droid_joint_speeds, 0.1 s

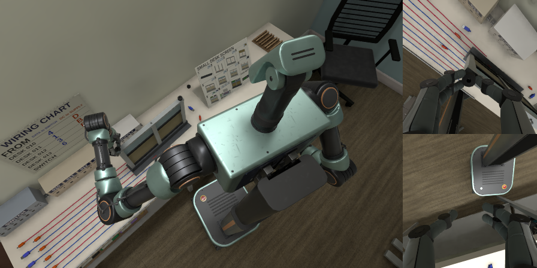R joints -49 9 120 9 -74 -85, 130 -256 84, -5 4 -100, 2 100 4, 45, tips 0 -31 145, 12 30 146, -12 30 146. L joints 3 49 108 50 -106 157, 414 433 297, -2 2 -100, 80 -60 -3, 17, tips 0 17 145, 12 -16 146, -12 -17 146. Torso joints 878. Base. Camera -123 280 1271, 38 -21 -90, -48 -88 0

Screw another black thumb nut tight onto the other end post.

[0.00, 0.00, 0.00, 0.00, 0.00, 0.00, 0.64, 0.000, 0.000, 0.000, 0.000, 0.000, 0.000, 0.000, 0.000, 0.000, -0.01, -0.02, -0.01, -0.03, 0.01, -0.01, 0.99, 0.000, 0.000, 0.000, 0.000, 0.000, 0.000, 0.000, 0.000, 0.000, 0.000, 0.000, 0.000, 0.00]
